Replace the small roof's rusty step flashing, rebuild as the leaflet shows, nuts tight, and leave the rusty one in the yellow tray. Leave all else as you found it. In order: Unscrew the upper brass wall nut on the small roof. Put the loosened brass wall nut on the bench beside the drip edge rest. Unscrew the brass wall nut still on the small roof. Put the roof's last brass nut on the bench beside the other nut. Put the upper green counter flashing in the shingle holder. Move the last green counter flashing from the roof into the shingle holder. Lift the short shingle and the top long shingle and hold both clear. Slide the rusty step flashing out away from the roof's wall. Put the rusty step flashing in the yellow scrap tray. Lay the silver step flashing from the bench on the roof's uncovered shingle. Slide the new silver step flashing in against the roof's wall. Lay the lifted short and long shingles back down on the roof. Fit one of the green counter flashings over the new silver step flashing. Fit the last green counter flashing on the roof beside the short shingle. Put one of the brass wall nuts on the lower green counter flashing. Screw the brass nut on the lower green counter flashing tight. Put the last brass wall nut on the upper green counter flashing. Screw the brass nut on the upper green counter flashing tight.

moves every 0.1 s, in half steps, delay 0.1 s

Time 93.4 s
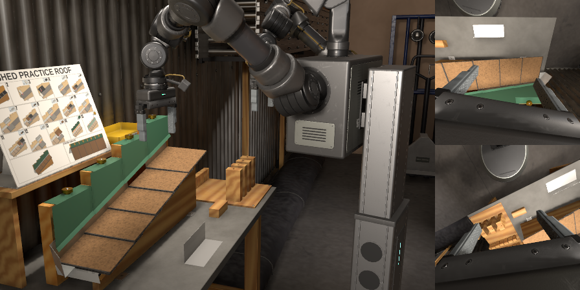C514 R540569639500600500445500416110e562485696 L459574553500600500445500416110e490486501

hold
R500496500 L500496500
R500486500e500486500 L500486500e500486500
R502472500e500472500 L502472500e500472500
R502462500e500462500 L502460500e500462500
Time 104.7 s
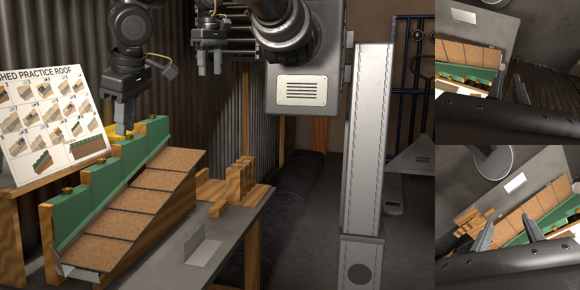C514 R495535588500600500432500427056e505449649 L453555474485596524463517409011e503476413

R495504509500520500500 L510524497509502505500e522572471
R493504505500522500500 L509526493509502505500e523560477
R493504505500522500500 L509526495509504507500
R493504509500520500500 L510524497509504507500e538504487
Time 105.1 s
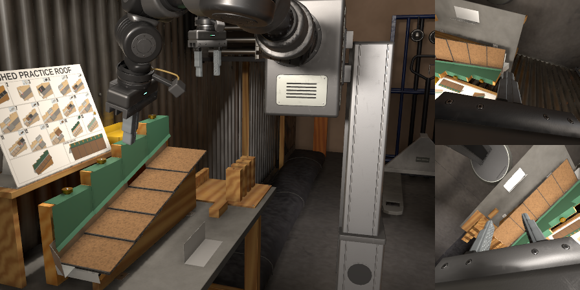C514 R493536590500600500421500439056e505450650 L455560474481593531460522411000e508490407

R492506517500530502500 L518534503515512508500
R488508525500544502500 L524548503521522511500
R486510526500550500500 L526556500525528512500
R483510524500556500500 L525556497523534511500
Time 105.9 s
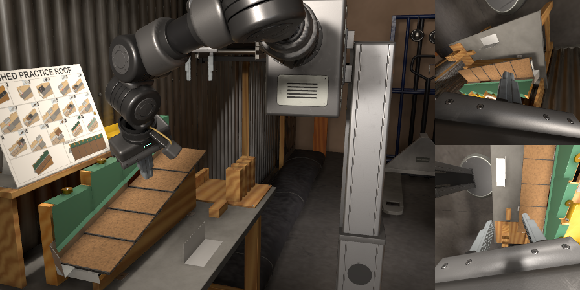C514 R486541601500600500401500515056e504455658 L463578476503581559418536455000e513495405

R494504513500526500500e510488503 L503498510497526495500
R500502512500524500500e507494505 L505496507494524497500
R499502510500522500500 L505496507494524497500
R493504509500522500500 L501498508496522497500
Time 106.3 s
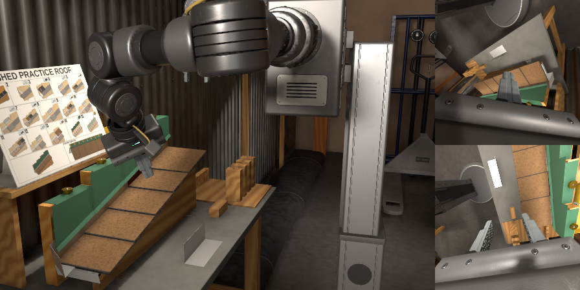C514 R484542604500600500406500535056e506454659 L464578478517582554411536472000e504508406

R488506510500522500500 L497500508497522495500e459540520
R490506513500522500500 L497500508497524495500e455520522
R494504511500522500500 L499498510496524497500e455500522
R497504510500522500500 L501496508496524499500e459488520
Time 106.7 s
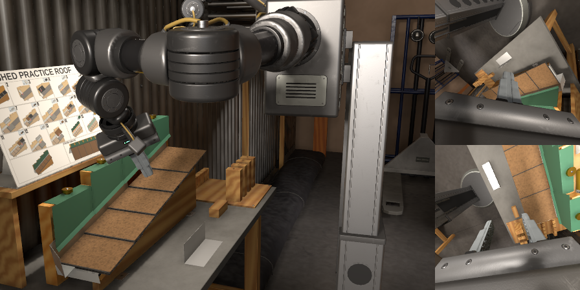C514 R482543606500600500414500550056e506455661 L463578480528583549409538487000e496516411

R495502509500522502500 L501496506496522501500e463478517
R493504509500520502500 L501498504496522501500e468474516
R493504509500520500500 L499498504496520499500e466472515
R493504509500520500500 L497498504496520499500e469474520
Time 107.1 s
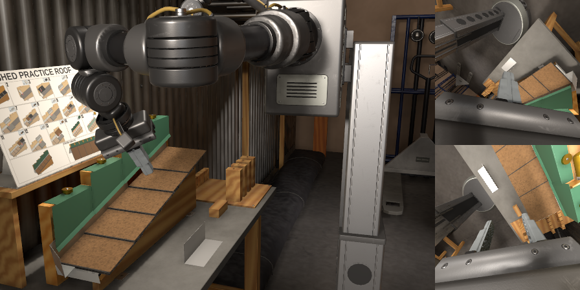C514 R481544608500600500423500564056e506456662 L464577481535584541407538502000e488512415

R495504509500520500500 L497498506496522501500e467476520
R495504509500522500500 L499498506496522501500e469476522
R494504511500522500500 L499498504496522499500e468478526
R492506515500530500500 L499498508494532501500e457470536
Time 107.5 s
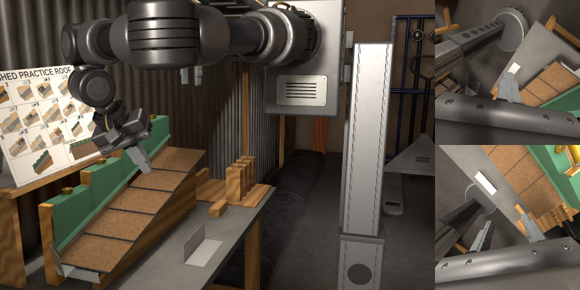C514 R479545610500600500434500575056e506457663 L463577482541585532409538515000e481507419

R480512525500558500500 L494496515489560507500e428442569
R470516540500586500500e506500513 L485492520486588512500e409414602
R467520548500596500500e506500515 L478492525488600514500e416398621
R469520548500600500500e503516519 L480492527490602517500e434398626
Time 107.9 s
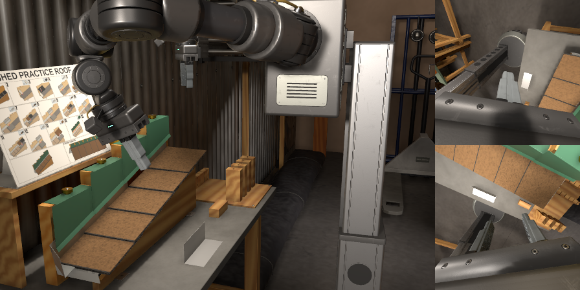C514 R475547616500600500478500598056e506459666 L461576485544590503425535556000e467495434

R472518544500598500500e499526522 L480490525496600518500e457424605
R472516540500596502500e497526522 L479490523504598517500e475454577
R470518538502598500500e500516516 L476492527510600516500e484468554
R468518538502598500500e501506508 L475494531514600514500e493476535
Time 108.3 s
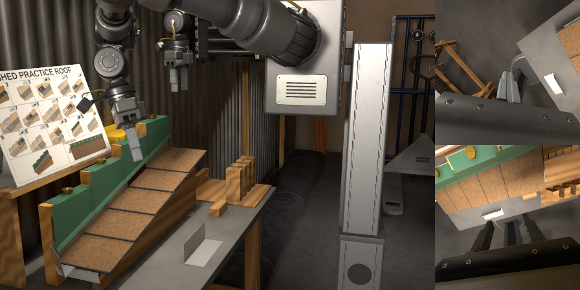C514 R468552626500600499550500587056e506463670 L456574491523594475481529594000e456478456

R468518540500598500500e501512510 L475494537516600512500e499482518
R470518544500598500500 L474492541517600508500e503488505
R471520546500598500500 L478492543518600501500e507494493
R470518544502598502500 L482490542517598494500
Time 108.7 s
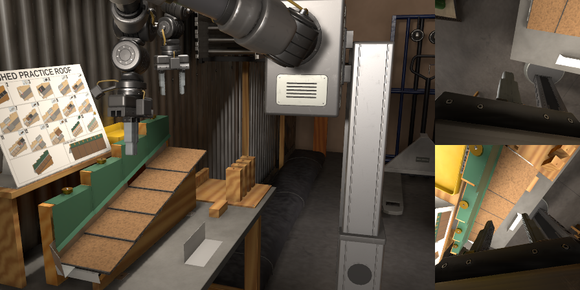C514 R461556635501600499596500529056e506467673 L450572499497598480551519584000e456474462

R470518540502598500500e495516505 L484492540516598490500
R468516540500598500500e496510501 L485492536514596488500
R468518542502598500500e493520505 L487494533514588486500e503516482
R468520542502598500500e491530507 L490494529512572490500
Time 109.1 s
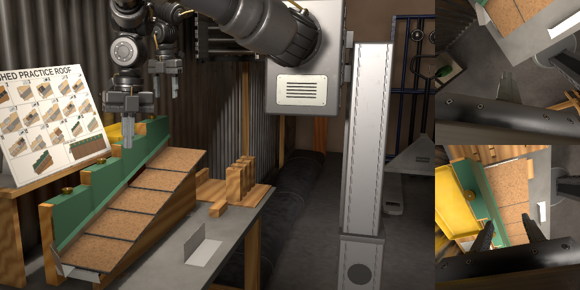C514 R454560645500600500590500457056e505471675 L447570508495600494595506531000e457474458

R468520544500600500500e491530507 L493496519507550493500
R469520546500598502500e492518501 L498496512503528494500
R470518544502596502500e490516497 L499498506502512498500
R470518542502598500500e486526496
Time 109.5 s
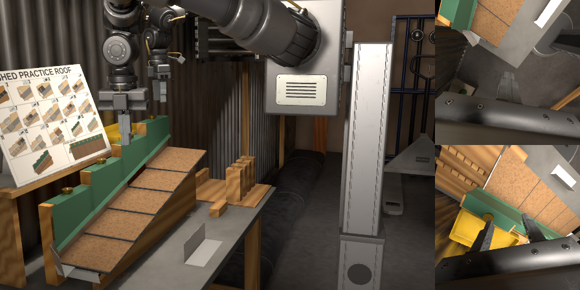C514 R447564655500600500537500407056e503477676 L446569512500600500600500499000e457476457

R470522538500594500500e484536498
R473534535500582500500e484540498
R478554527500556500500e484546498
R486564516500530502500e484546498
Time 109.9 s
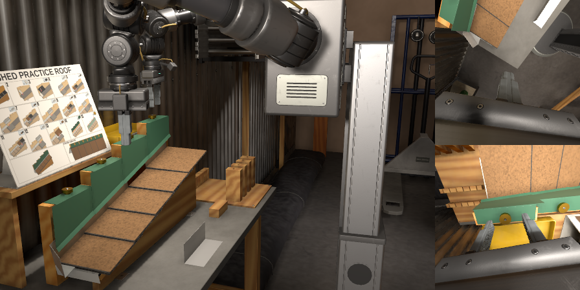C514 R441571663501600500473500404056e500484675 L446570511500600500600500498000e457476457

R493554507502512502500
R498532500
R500512498
R502502498500498500500 L502500498
